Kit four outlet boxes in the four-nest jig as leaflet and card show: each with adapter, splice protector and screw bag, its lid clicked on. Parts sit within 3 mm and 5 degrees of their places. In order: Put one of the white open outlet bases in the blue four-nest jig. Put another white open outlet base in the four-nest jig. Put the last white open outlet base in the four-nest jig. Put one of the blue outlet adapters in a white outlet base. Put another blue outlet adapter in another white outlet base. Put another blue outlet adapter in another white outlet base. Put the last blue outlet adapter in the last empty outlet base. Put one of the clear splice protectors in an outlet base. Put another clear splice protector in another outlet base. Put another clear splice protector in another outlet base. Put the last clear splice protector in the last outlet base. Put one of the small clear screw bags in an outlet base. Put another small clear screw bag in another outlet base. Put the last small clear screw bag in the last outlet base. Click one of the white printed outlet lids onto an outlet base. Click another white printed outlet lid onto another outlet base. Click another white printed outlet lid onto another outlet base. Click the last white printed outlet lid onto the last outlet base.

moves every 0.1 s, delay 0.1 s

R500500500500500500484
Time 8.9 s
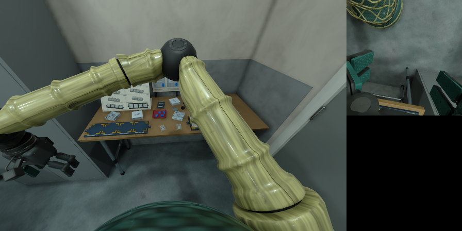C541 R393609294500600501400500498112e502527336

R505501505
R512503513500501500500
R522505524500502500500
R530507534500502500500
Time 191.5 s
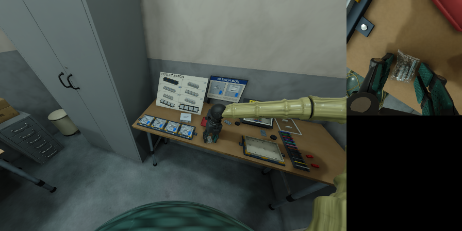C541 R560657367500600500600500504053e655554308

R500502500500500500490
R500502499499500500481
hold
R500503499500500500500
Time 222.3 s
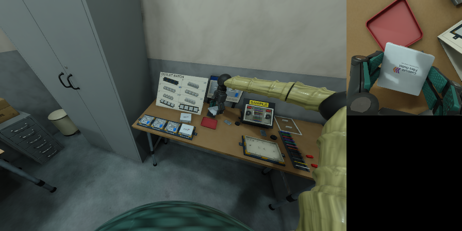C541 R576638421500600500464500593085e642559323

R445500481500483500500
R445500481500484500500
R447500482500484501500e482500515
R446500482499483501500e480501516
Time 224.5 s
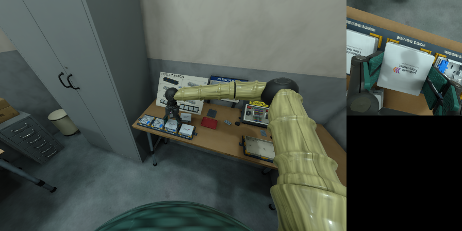C541 R498647395500600500406500535085e604560348

hold
hold
R500506500500499500500
R501511500
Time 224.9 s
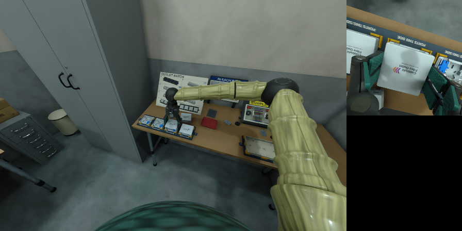C541 R498648395500600500406500534085e605561348

R501512501500499500500
R500507501e500507501
R499504500
hold
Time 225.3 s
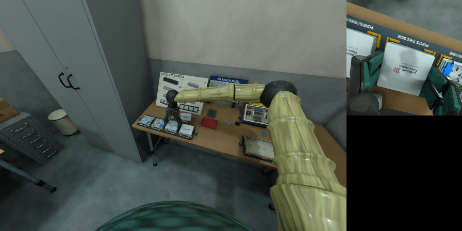C541 R498651396499600500406499533085e605563348

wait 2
R500501499
R500500499
R500499499
hold
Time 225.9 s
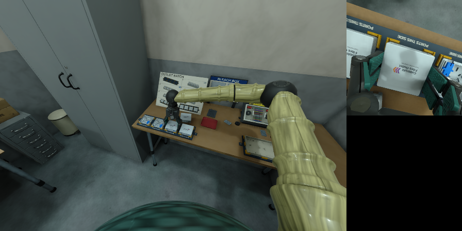C541 R498651395499600500406499533085e605563348

R499501499
R499502500
R500503500
R500504500
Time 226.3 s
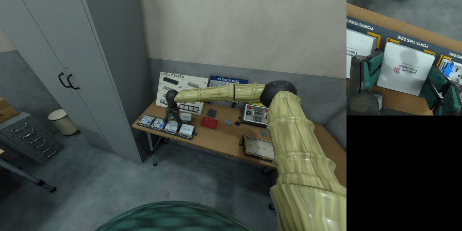C541 R498651395499600500406499533085e605563348

hold
hold
R500501500
R500500500
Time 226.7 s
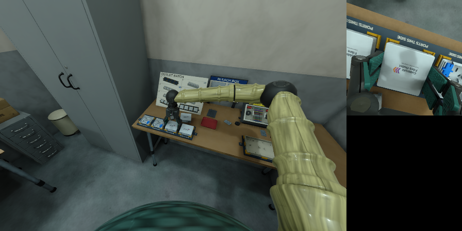C541 R498651395499600500406499533085e605563348

R500499500
R500500500500501499500
R500501500
R500502500
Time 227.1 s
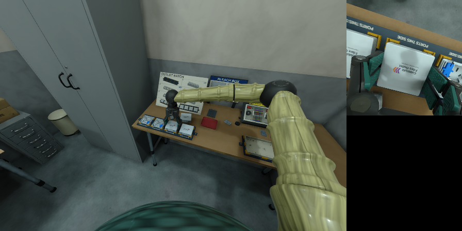C541 R498651395500600500406500534085e604563348

R500503500
R500504500
hold
hold
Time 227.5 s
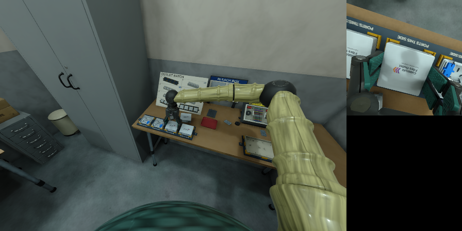C541 R498651395500600500406500534085e604563349

R500506500
R500509500
R500512500
R500515500
R500515500
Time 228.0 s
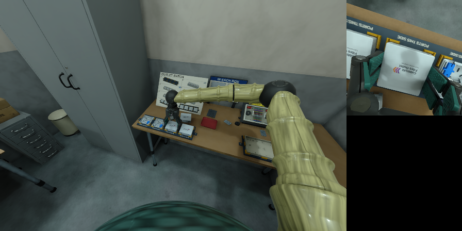C541 R498652396500600500406500534085e604563349

hold
hold
R500508500
R500503500
R500502500
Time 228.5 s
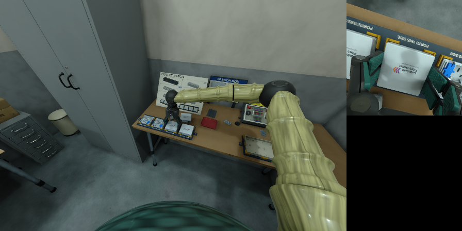C541 R498651395500600500406500534085e604563349

hold
R500502500
hold
R500502500500500500511
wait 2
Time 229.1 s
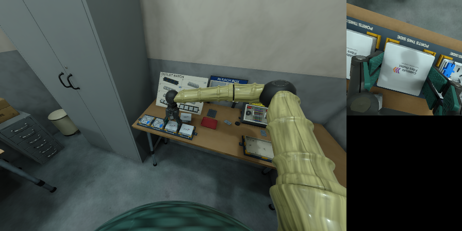C541 R498652395500600500406500534091e604563349

hold
hold
hold
hold
R502488502
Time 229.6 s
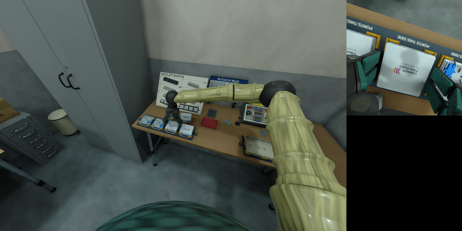C541 R498652395500600500406500534096e604563348

R506477506500499500500
R517474517500496500500
R529481529500494500500
R537491537500493500500
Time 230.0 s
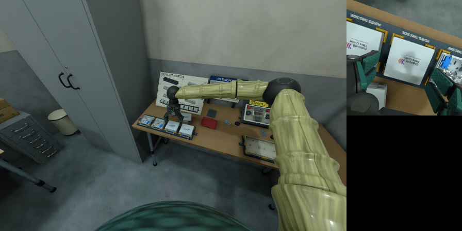C541 R504643400500600500405500530096e608559346

R539498539500492500500e515508494
R536504536500492500500
R532509532500493500500
R523514524501495500500
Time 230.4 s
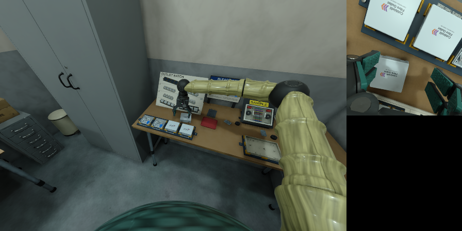C541 R519643416500600499402500519096e613563344

R514517514
R505512506501499499500
R501505501
hold
